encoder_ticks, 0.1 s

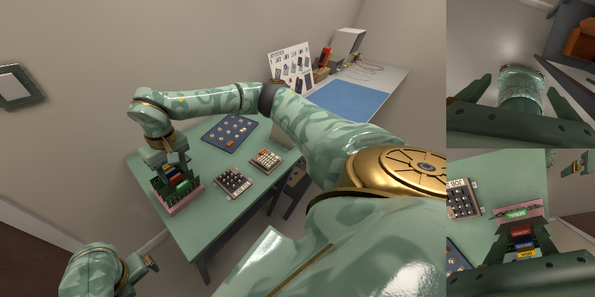R joints 88 39 -82 109 -134 117 -151, 447 -161 968, -4 0 -100, -2 100 0, 53. L joints 10 -4 -30 113 66 -157 97, 341 72 781, 0 0 -100, 0 -100 0, 110. Torso joints 318. Base. Head -44 44. Camera 133 -57 1358, 52 -50 -70, -69 -72 0
3048,2497,1120,3289,528,3383,326,53,2159,2002,1705,3329,2793,256,3156,110,318,0,0,2048,1548,2549

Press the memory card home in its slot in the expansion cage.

3017,2494,1129,3285,504,3379,324,53,2160,2004,1704,3327,2793,260,3155,110,319,0,0,2048,1549,2549
